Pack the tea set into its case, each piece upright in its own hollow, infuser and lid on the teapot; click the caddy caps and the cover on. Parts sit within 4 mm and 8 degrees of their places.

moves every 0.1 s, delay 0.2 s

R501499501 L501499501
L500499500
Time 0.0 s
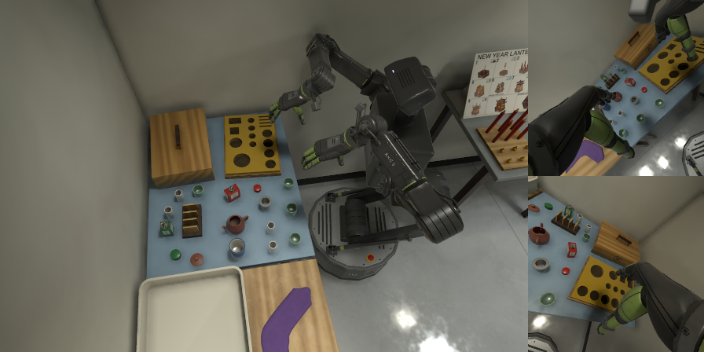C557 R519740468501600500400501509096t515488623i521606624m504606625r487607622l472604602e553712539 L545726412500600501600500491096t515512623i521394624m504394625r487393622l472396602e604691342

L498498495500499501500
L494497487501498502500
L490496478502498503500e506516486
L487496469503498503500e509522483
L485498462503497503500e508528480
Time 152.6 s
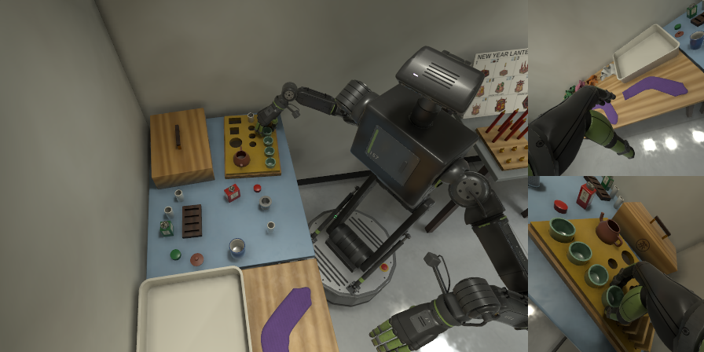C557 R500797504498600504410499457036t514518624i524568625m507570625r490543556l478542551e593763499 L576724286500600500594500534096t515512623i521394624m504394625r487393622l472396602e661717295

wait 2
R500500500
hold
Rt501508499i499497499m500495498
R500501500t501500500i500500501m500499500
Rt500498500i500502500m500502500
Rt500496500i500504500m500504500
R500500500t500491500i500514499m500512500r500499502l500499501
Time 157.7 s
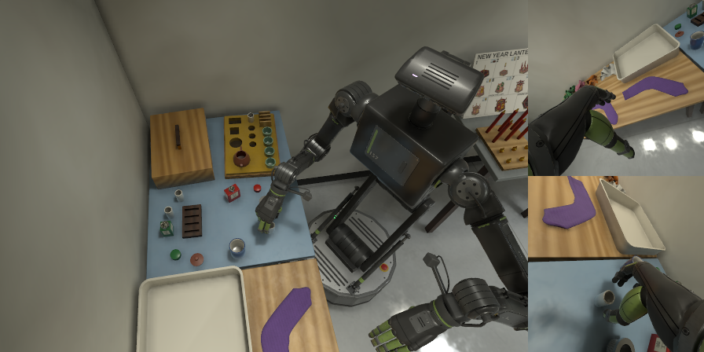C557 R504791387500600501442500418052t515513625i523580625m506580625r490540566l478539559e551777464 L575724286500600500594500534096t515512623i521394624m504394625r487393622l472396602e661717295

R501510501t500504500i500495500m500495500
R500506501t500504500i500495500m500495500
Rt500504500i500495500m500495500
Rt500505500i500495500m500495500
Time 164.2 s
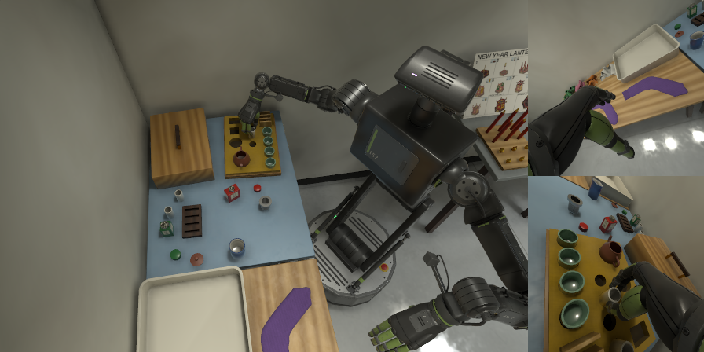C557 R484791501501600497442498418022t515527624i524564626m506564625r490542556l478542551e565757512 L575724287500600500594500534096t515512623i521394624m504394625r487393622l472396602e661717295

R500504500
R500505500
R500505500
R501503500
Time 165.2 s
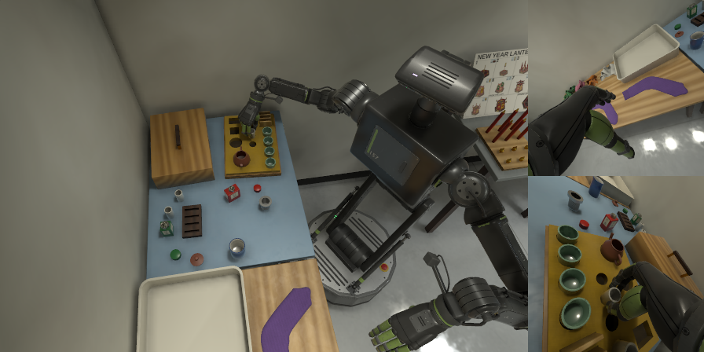C557 R483793501501600497442498418022t515527624i524564626m506564625r490542556l478542551e566757511 L576724287500600500594500534096t515512623i521394624m504394625r487393622l472396602e661717295

R501500500
hold
hold
R501501500t501508498i499495498m500497499
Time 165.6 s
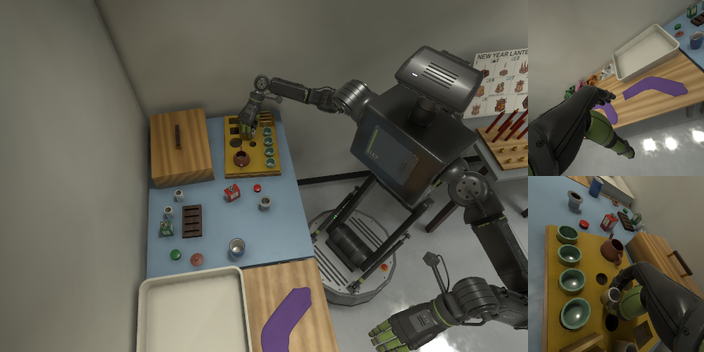C557 R483793501501600497442498418022t516527624i524564625m507564625r490543556l478542551e566757511 L575724287500600500594500534096t515512623i521394624m504394625r487393622l472396602e661717295

Rt500501500i500499500m500499500
Rt500498500i500502500m500502500
Rt500496500i500504500m500504500
R500500501t500491500i500511500m500511500r500499502l500499501
R500497501t500485500i500517500m500518500r500497503l501498503
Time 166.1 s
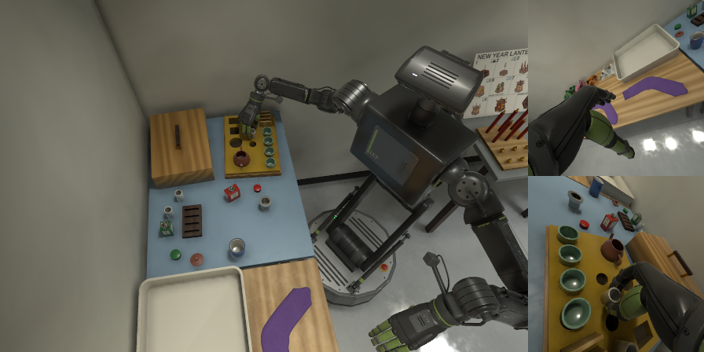C557 R484793501501600497442498418025t516525624i524565625m507564625r490543556l478542551e566757511 L575724287500600500594500534096t515512623i521394624m504394625r487393622l472396602e661717295

R500491500t500489500i500513500m500514500r500497504l501498505
R500485499r500499506l500500504
R496473495l500500503
R489465489500501500500r500499503
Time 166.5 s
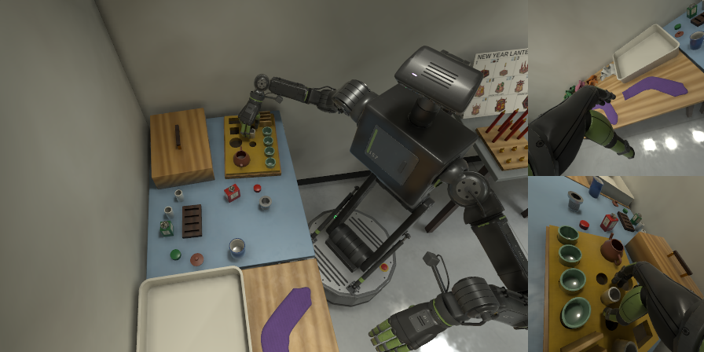C557 R484792501501600497442498418054t515512624i524581625m507581625r490540559l479540554e566757512 L575724287500600500594500534096t515512623i521394624m504394625r487393622l472396602e661717295

R477470475500504500500r500500502l500500502
R465481463500508500500r500500502
R459490457500511500500
R458496456500512500500r500500501l501500501
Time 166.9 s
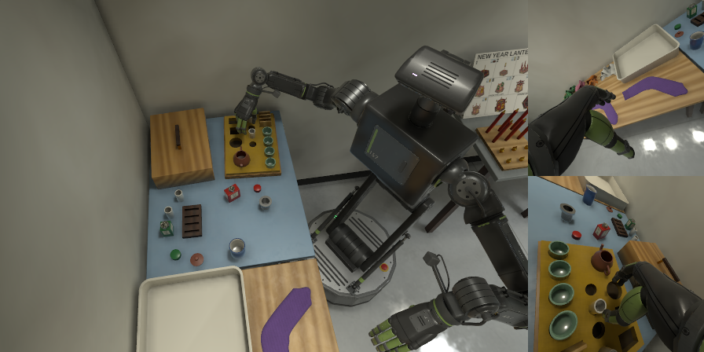C557 R479780495501600497440499420057t515510624i524582625m507583625r490540564l478540557e560754513 L575723287500600500594500534096t515512623i521394624m504394625r487393622l472396602e661717295

R459499456500514501500r500500501
R460499457500515501500
R460499457500515501500l500499501
R460498458500516501500e464501473
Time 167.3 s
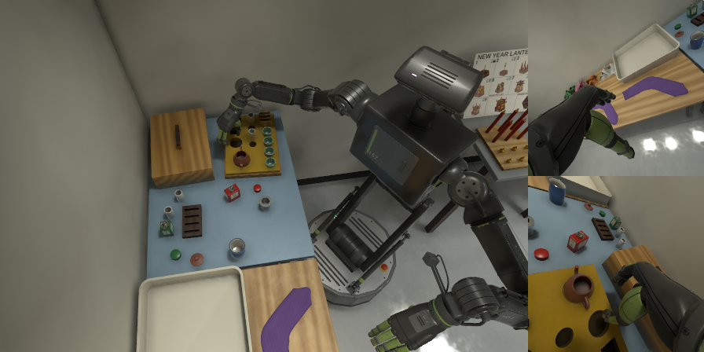C557 R461778477502600498427500432057t515510624i524582625m507583625r490540566l479540559e545754509 L575724287500600500594500534096t515512623i521394624m504394625r487393622l472396602e661717295

R460499457500516501500e464502467
R460499457501516501500e464501463
R460499457501516501500
R459499456500515501500
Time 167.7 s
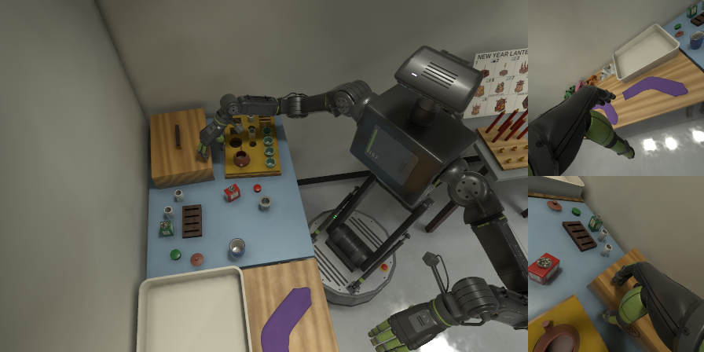C557 R444778458501600498413500450057t515510624i524582625m507583625r490540566l478539560e529754498 L575724287500600500594500534096t515512623i521394624m504394625r487393622l472396602e661717295

R459499456500514501500
R460501456500512501500
R463506459501510501500
R469514464501508501500
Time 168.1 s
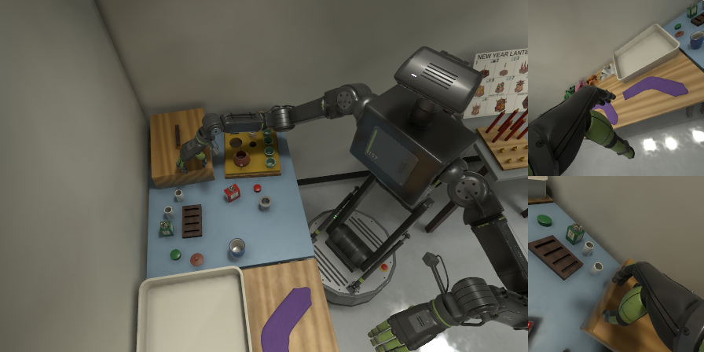C557 R426778439501600499404501471057t515510624i524582625m507583625r490540566l478539560e514751478 L575724286500600500594500534096t515512623i521394624m504394625r487393622l472396602e661717295

R479521475
R488525486500501501500
R495521494
R500514498
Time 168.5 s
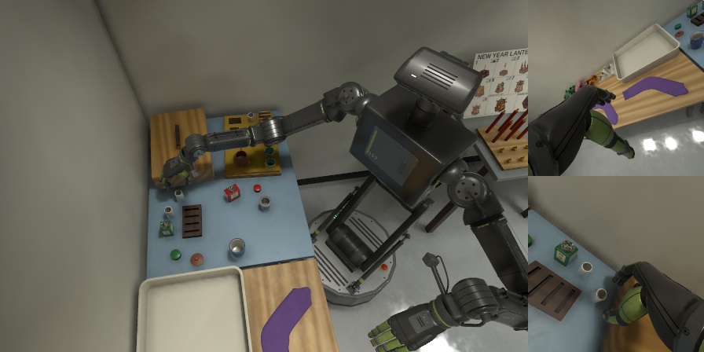C557 R412784424501600500402501482057t516511624i524582625m507583625r490540566l478539560e505745459 L575724286500600500594500534096t515512623i521394624m504394625r487393622l472396602e661717295

R501507500
hold
hold
hold
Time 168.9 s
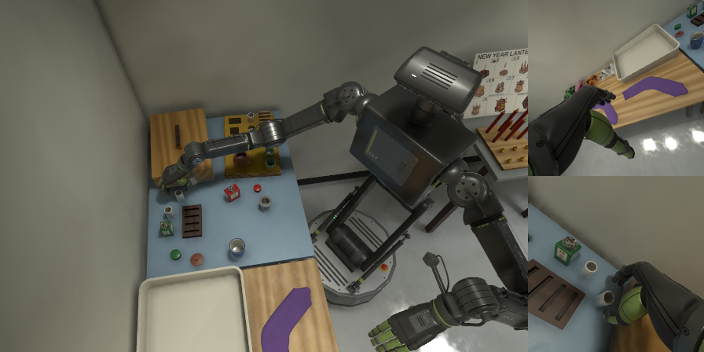C557 R411790423500600500402500482057t515511624i524582625m507583625r490540566l478539560e505745456 L575724287500600500594500534096t515512623i521394624m504394625r487393622l472396602e661717295

hold
R501503501t500505500i500495500m500495500
R501507501
R501511501t499505500i500495500
R501512501t499504500i500495500m500496500
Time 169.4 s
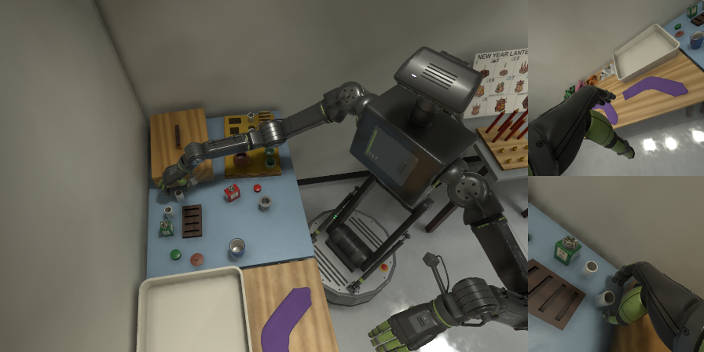C557 R411791423500600500402500482055t516511624i524581625m507582625r490540566l478539560e505745456 L575724286500600500594500534096t515512623i521394624m504394625r487393622l472396602e661717295

R500510501t500504500i500495500m500496500
R501506501t500504500i500495500m500496500
R501501500t500504500i500495500m500496500
Rt500504500i500495500m500496500
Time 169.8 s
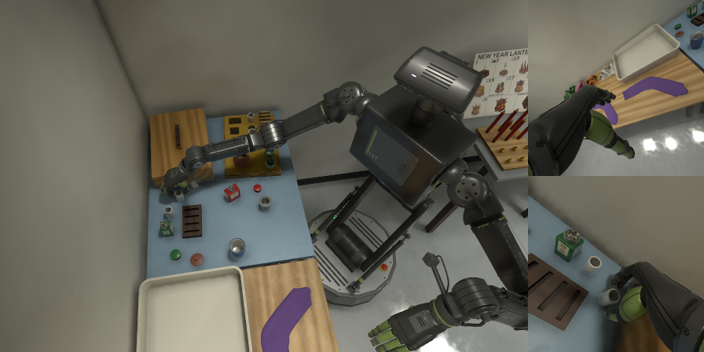C557 R411796423500600500402500482043t515517624i524574625m507576625r490540566l478539560e505745455 L575724286500600500594500534096t515512623i521394624m504394625r487393622l472396602e661717295

Rt500504500i500495500m500496500
Rt500504500i500495500m500496500
Rt500504500i500495500m500496500
Rt500504500i500495500m500496500
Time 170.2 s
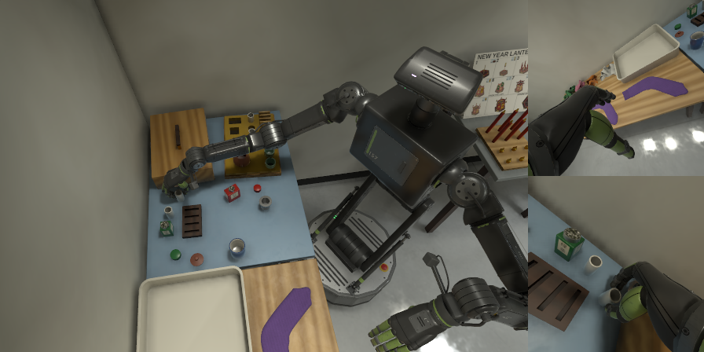C557 R411797423500600500402500482033t515522624i524568625m507571625r490540566l478539560e506745455 L575724286500600500594500534096t515512623i521394624m504394625r487393622l472396602e661717295

Rt500502500i500495500m500496500
Rt500499500i500500499m500496501
Ri500501499m500496500
Rt500502500i499498500m499500500
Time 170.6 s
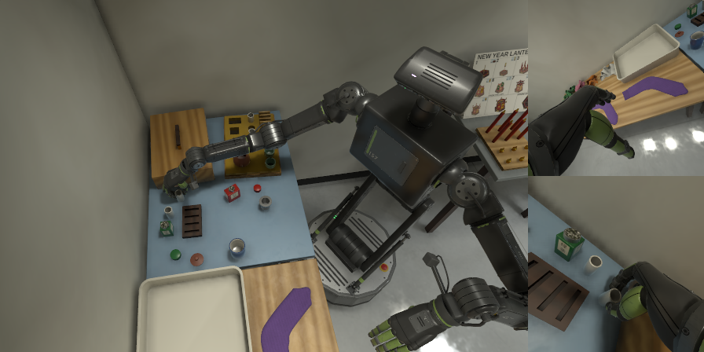C557 R411797423500600500402500482026t515524625i524564626m507566625r490540566l478539560e506745455 L575724286500600500594500534096t515512623i521394624m504394625r487393622l472396602e661717295

Rt501509499i499495500m500499499r500500499l501500499
Rt501514497i499493499m500497498r500500497l501500497
Rt500509498i500495499m500497499
Rt501509498i499494498m500496499r500500497l501500497
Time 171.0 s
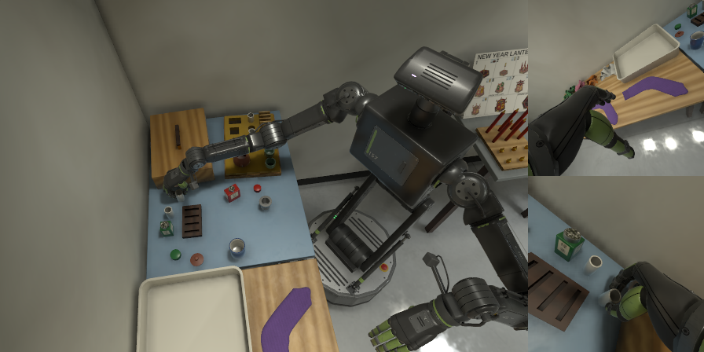C557 R411797423500600500402500482025t515524625i524563626m506565625r490540566l479539560e506745455 L575724286500600500594500534096t515512623i521394624m504394625r487393622l472396602e661717295

Rt501510498r500500497l501500497
Ri499493498m500495498r500500497
R501499502r500500497l500500498
Rt502511497r500500497l500500498
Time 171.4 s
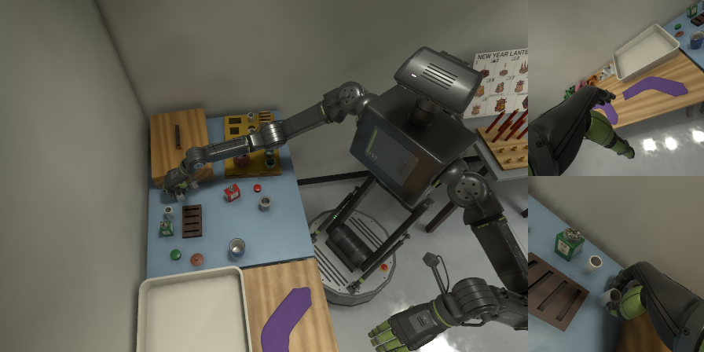C557 R411797423500600500402500482023t514525625i524563626m507564625r490540562l479539556e506745455 L575724286500600500594500534096t515512623i521394624m504394625r487393622l472396602e661717295

Rl500501498
hold
Rt502512497r500501498l500501499
R501495500i498493498l500501499
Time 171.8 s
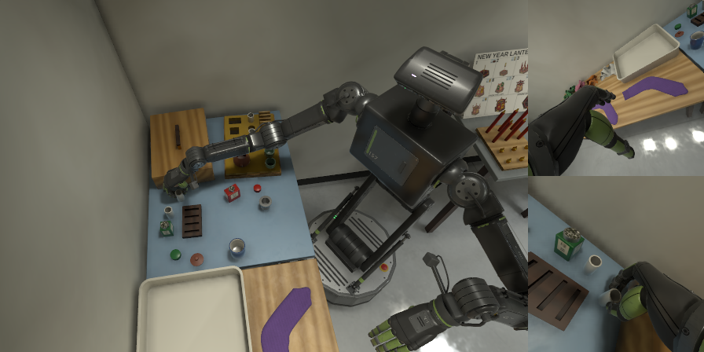C557 R411797423500600500402500482023t515525624i524563626m507564625r490539559l479539553e506745455 L575724286500600500594500534096t515512623i521394624m504394625r487393622l472396602e661717295

R501489500501500500500t502513497r500501499
R501477501r500501499l500501499
R502462502l500501499
R505449507500501500500r499502499
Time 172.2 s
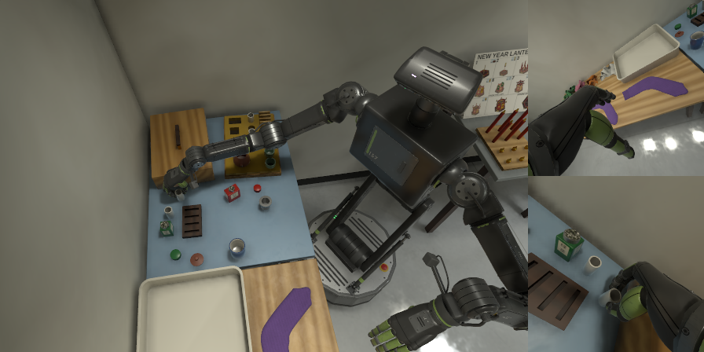C557 R411795423500600500402500482023t515525624i524563626m507564625r490540557l479541552e506745455 L575724286500600500594500534096t515512623i521394624m504394625r487393622l472396602e661717295

R511442513t502514497i499492497m499495498
R519443523500502500500t502515497i499491497m499494498
R527452533499504499500
R534466541499507499500
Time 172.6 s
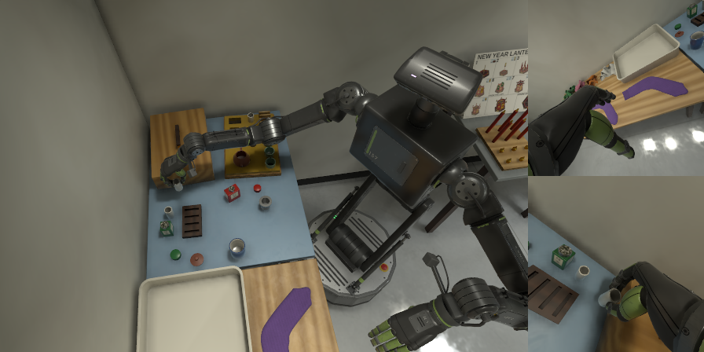C557 R413775426500600501401500483023t515526624i524563626m506564625r490542556l478542551e505744460 L575724286500600500594500534096t515512623i521394624m504394625r487393622l472396602e661717295

R539480547500508499500
R542489550500509499500
R542493551500510499500
R542494551500510499500
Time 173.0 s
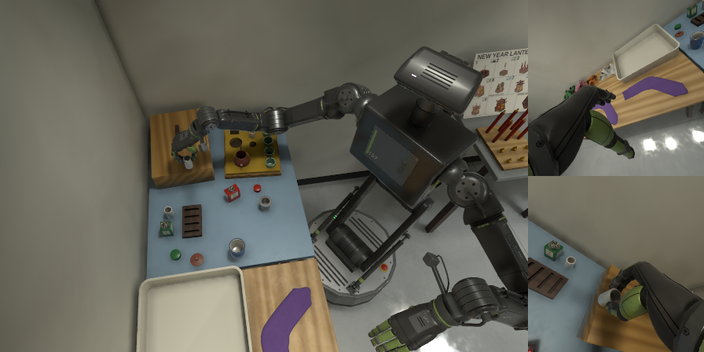C557 R426760442499600500400499492022t515526625i524562625m506564625r490542556l478542551e510747476 L575724286500600500594500534096t515512623i521394624m504394625r487393622l472396602e661717295

R542495551500510499500
R542495551500510499500
R542494550500511499500
R542494551500511499500
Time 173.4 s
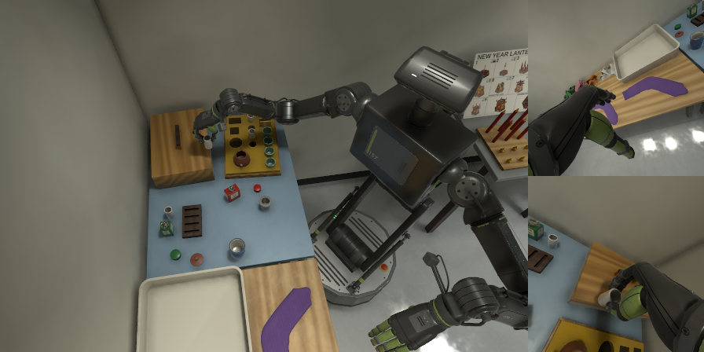C557 R444757464499600500400499506022t515526625i524562625m506564625r490542556l478542551e523753492 L575724287500600500594500534096t515512623i521394624m504394625r487393622l472396602e661717295

R542495551500510498500
R543497551500510498500
R543499551501509499500
R540510548501508499500
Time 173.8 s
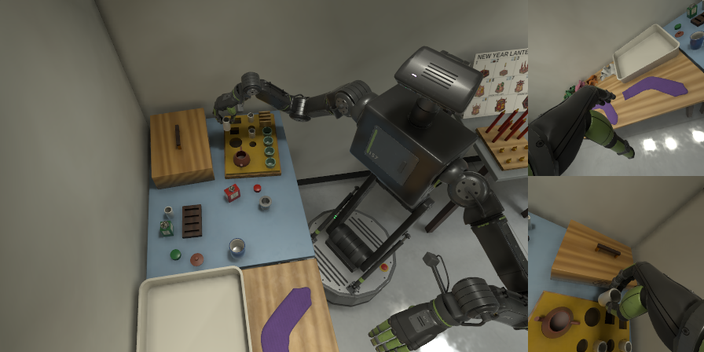C557 R461755485499600499402500522022t515526625i524562625m506564625r490542556l478542551e538758500 L575724286500600500594500534096t515512623i521394624m504394625r487393622l472396602e661717295

R536528544500506499500
R528543534500504499500
R519551523
R510549512501501500500
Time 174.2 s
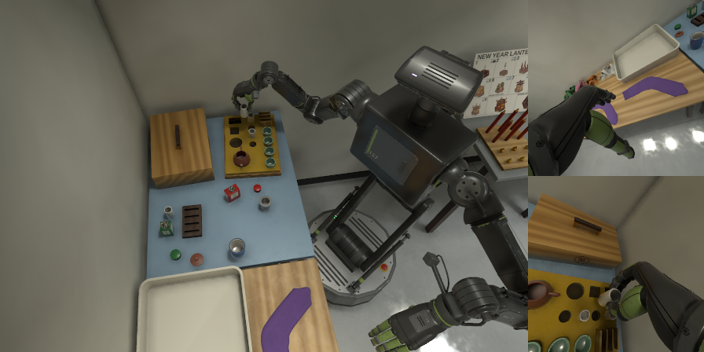C557 R477760506500600499405500532022t515526625i524562625m506564625r490542556l478542551e554764501 L575724287500600500594500534096t515512623i521394624m504394625r487393622l472396602e661717295

R505543506
R502531502
R501519500
R500510500
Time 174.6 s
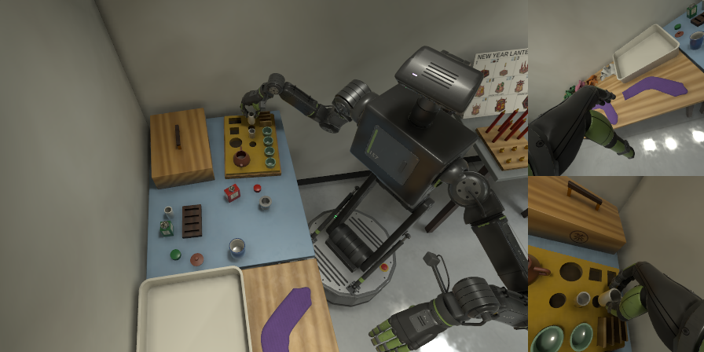C557 R483780512500600500406500534022t515526625i524562625m506564625r490542556l478542551e570770495 L575724287500600500594500534096t515512623i521394624m504394625r487393622l472396602e661717295

hold
hold
hold
hold
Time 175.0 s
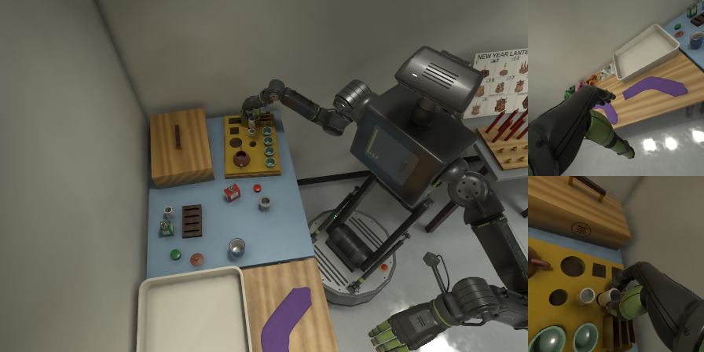C557 R483786513500600500406500534022t515526625i524562625m506564625r490542556l478542551e572771492 L575724287500600500594500534096t515512623i521394624m504394625r487393622l472396602e661717295

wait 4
R500500500
hold
hold
R500499500
hold
R498500500t501515496i498490497m501495498
R497502501
R498503501
R500503500
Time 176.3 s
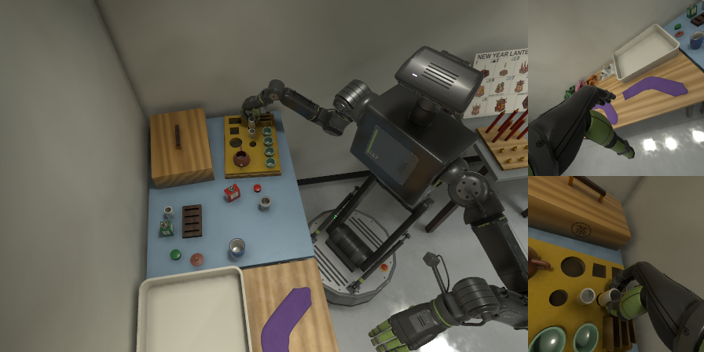C557 R483786512500600500406500534022t515526625i524562625m506564625r490542556l478542551e572771492 L575724287500600500594500534096t515512623i521394624m504394625r487393622l472396602e661717295

R501504500
R500504500
R500504500
R500504500
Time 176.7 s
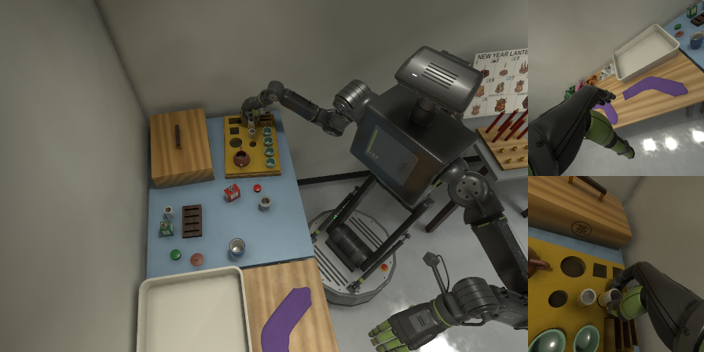C557 R482788513500600500406500535022t514526624i524562625m507564625r490542556l478542551e572771492 L575724287500600500594500534096t515512623i521394624m504394625r487393622l472396602e661717295

R500505500501500500500
R500505500
R501504500
R501504501t503515496i498491497
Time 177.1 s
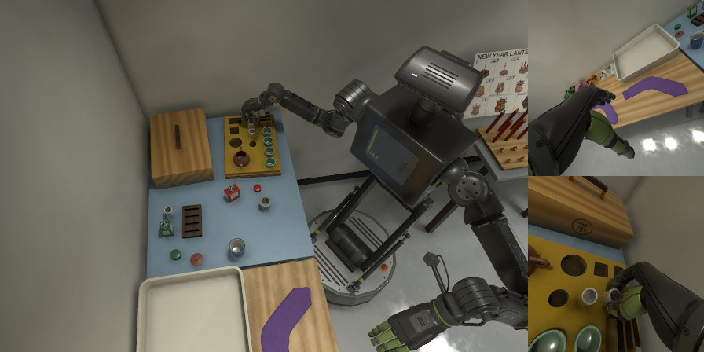C557 R482790512500600500406500534022t514526624i524562625m507564625r490542556l478542551e573772491 L575724287500600500594500534096t515512623i521394624m504394625r487393622l472396602e661717295

R500504501
R500504500
R500504500
R500504500
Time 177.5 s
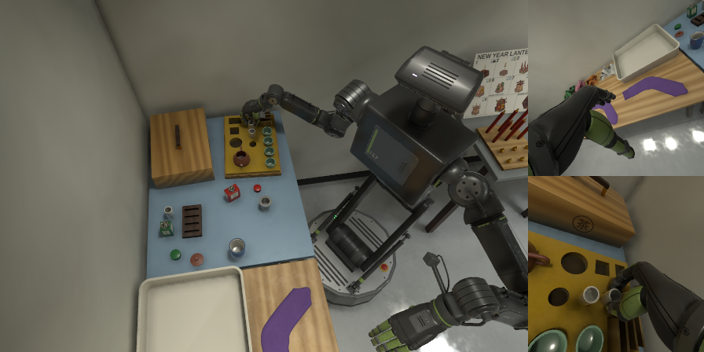C557 R482792513500600501406500535023t514525624i524562625m507564625r490542556l478542551e573772490 L575724287500600500594500534096t515512623i521394624m504394625r487393622l472396602e661717295

hold
hold
hold
R500501500t503512498i499493498m499497499
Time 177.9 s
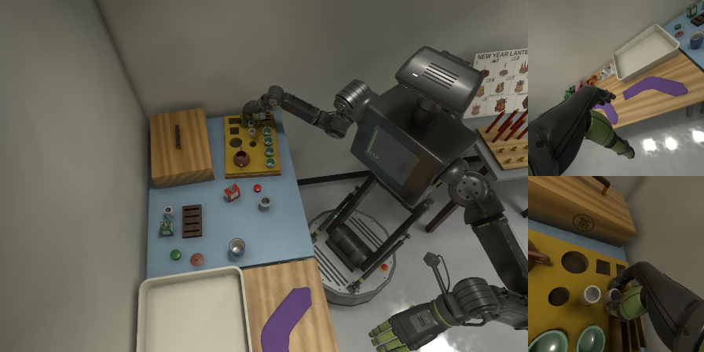C557 R482793513500600501406499534023t514525624i524562625m507564625r490542556l478542551e574772490 L576724286500600500594500534096t515512623i521394624m504394625r487393622l472396602e661717295

R500499500t501504500i500498500m500499500
Rt500499500i500501500m500501500
R500499500t500497500i500503500m501503500
Rt500495500i500505500m500505500
R500497500t501484499i501520499m500519499r500500503l500498504
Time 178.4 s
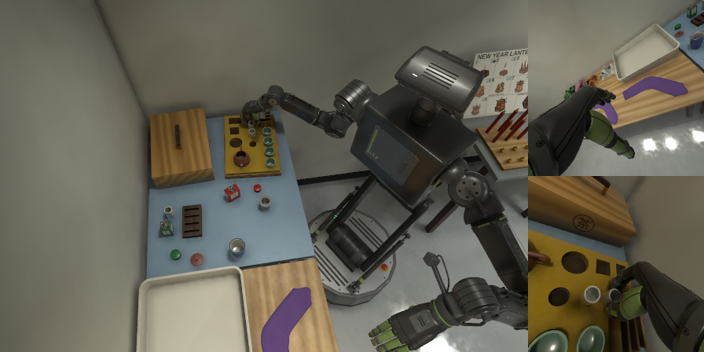C557 R482793513500600501406500535025t514524625i524563626m507565625r490542556l478542551e574772490 L575724287500600500594500534096t515512623i521394624m504394625r487393622l472396602e661717295

R500492501t501475499i500529499m500527500r500499504l500499503
R500485499t501481500i500523500m500522500r500498507l501498506
R499479488t500491500i499512500m499511500r500500504l501500503
R498475473499498500500r500501503l500500503
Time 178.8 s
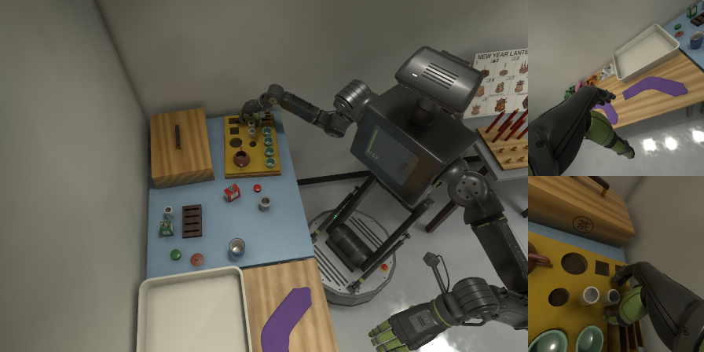C557 R482791513500600501406500535068t515504624i524588625m507588625r490542559l478540554e573772491 L575724287500600500594500534096t515512623i521394624m504394625r487393622l472396602e661717295

R496480456499496500500r500500502l500500502
R495488444500494500500r500500502
R495494438500492500500
R495497437500491500500r500499501l501500501
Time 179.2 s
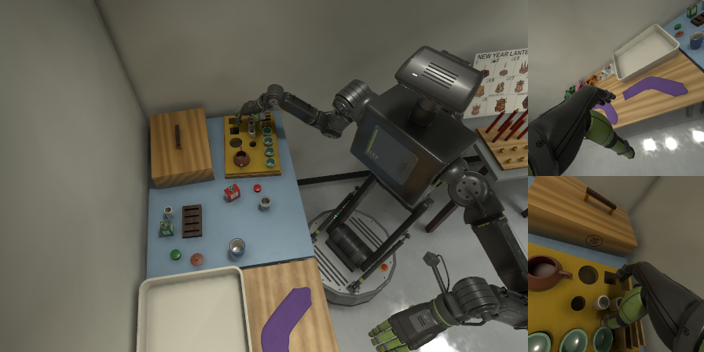C557 R481782498500600500405500531079t515500624i524594625m506593625r490541564l478540558e570772490 L575724287500600500594500534096t515512623i521394624m504394625r487393622l472396602e661717295

R495499438500490500500r500499501
R495500439499489500500
R495500439499489499500
R495499439499489500500
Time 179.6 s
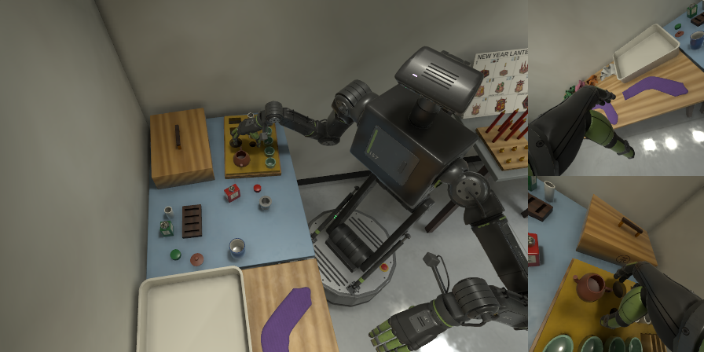C557 R479781471499600501401499517079t515500624i524594625m506593625r490541565l479540559e565775482 L575724286500600500594500534096t515512623i521394624m504394625r487393622l472396602e661717295

R495499439499488500500
R495499440499488500500
R495499440499488500500
R496499440499488500500
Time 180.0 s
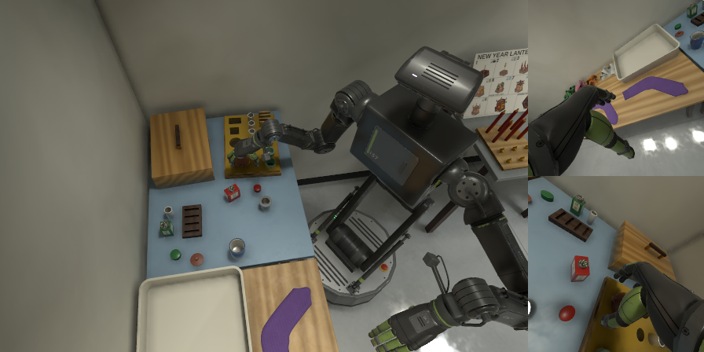C557 R477781444500600500400500500079t515500624i524594625m506593625r490540566l479540559e558777473 L575724286500600500594500534096t515512623i521394624m504394625r487393622l472396602e661717295

R496499439499488500500e476496482
R496499440500488500500e474493484
R495500441500488500500e477493476
R495499440499489500500e474491477
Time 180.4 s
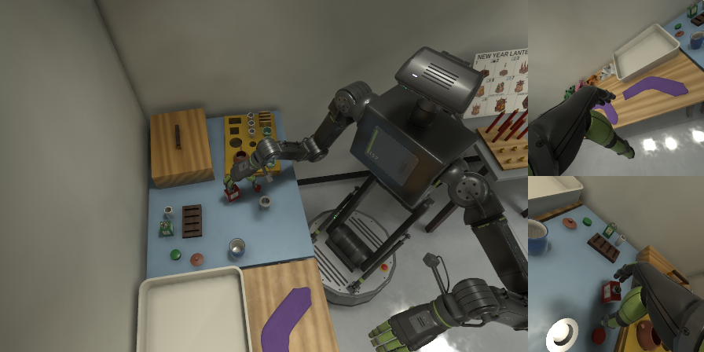C557 R476781417500600500402500482079t515500624i524594625m506593625r490540566l479540559e549776463 L575724286500600500594500534096t515512623i521394624m504394625r487393622l472396602e661717295

R495499438498490500500e474489475
R495499440499491500500e473486476
R496499443499492500500e472483478
R496500448499493500500e474483479
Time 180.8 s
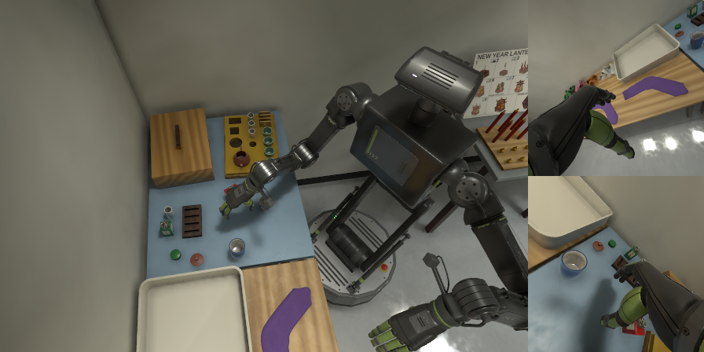C557 R474782391500600500406501467079t515500624i524594625m506594625r490541566l479540559e538772453 L575724286500600500594500534096t515512623i521394624m504394625r487393622l472396602e661717295

R497503458498495500500e479484484
R497505468499497500500e486488487
R498507482e494494491
R500507491e500499495
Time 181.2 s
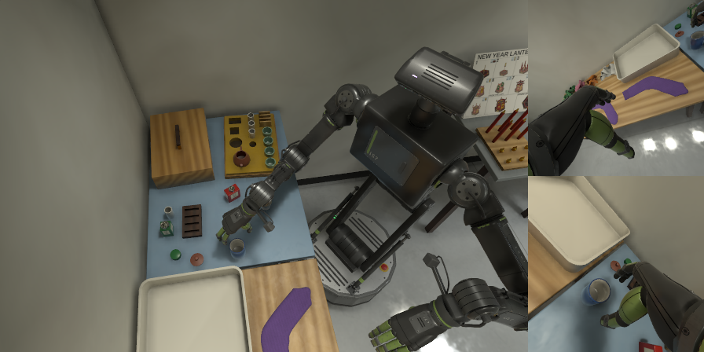C557 R473783369500600501409501459079t515500624i524594625m506594625r490541566l479540559e527765443 L575724286500600500594500534096t515512623i521394624m504394625r487393622l472396602e661717295

R500504498e502501498
hold
R500500502499500500500
hold
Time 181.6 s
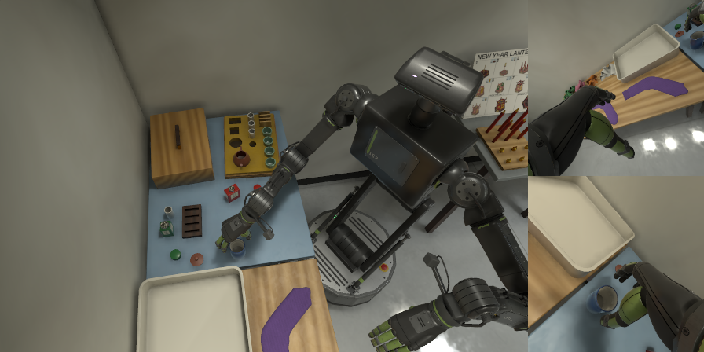C557 R472785365500600500409500458079t515500624i524594625m506594625r490541566l479540559e526763440 L575724286500600500594500534096t515512623i521394624m504394625r487393622l472396602e661717295

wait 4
R500499502
hold
hold
hold
R501504502t500505500i500495500m500495500
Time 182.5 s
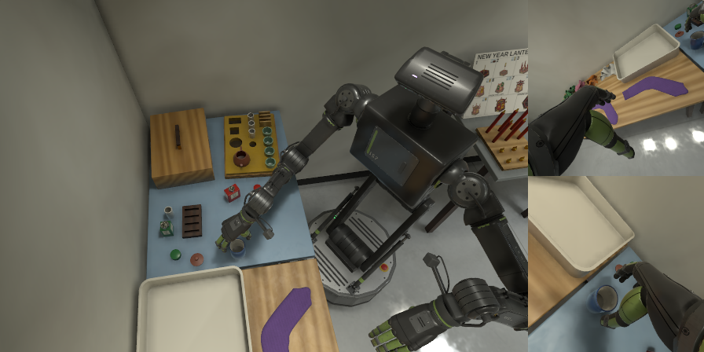C557 R472785365500600500409500458079t515500624i524594625m506594625r490540566l479540559e526764441 L575724286500600500594500534096t515512623i521394624m504394625r487393622l472396602e661717295

R501509502
R501514501t500505500i500495500m500495500
R500515501t500504500i500495500m500495500
R501512501t500504500i500495500m500495500
R501507501t500504500i500495500m500495500
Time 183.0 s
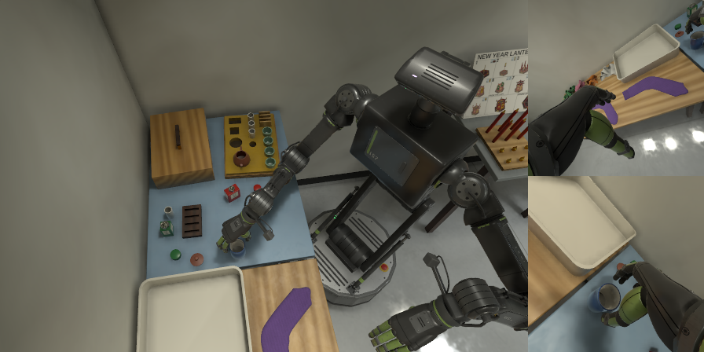C557 R472789366500600500409500458069t515504624i523589625m506589625r490540566l479540559e527765441 L575724286500600500594500534096t515512623i521394624m504394625r487393622l472396602e661717295

Rt500504500i500495500m500495500
R500500501t500504500i500495500m500495500
Rt500504500i500495500m500495500
Rt500504500i500495500m500495500
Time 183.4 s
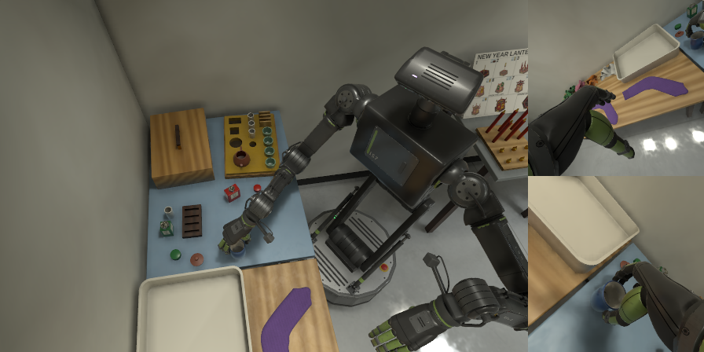C557 R473793365500600500409500458059t515509624i523583625m506583625r490540566l479540559e528765442 L575724286500600500594500534096t515512623i521394624m504394625r487393622l472396602e661717295

Rt500504500i500495500m500495500
Rt500504500i500495500m500495500
Rt500499500i500501500m500495500
Rt500506500i500498500m500498500
